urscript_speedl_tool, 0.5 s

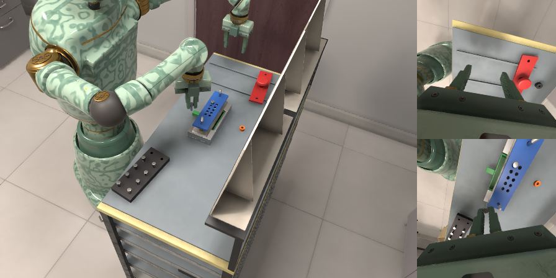R -18 822 820, -1 100 1, 99 1 17, 12. L 146 855 1187, -1 100 0, 91 1 -42, 65. Base. Camera 984, 3 77 63, 100 -4 0

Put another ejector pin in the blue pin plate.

speedl(in_tool([0.095, 0.167, 0.038, 0.00, -0.01, -0.25]), a=5) # right
rq_move(235) # right
speedl(in_tool([0.000, 0.000, 0.000, 0.00, 0.00, 0.00]), a=5) # left
rq_move(103) # left
set_base([0.000, 0.000, 0.000])
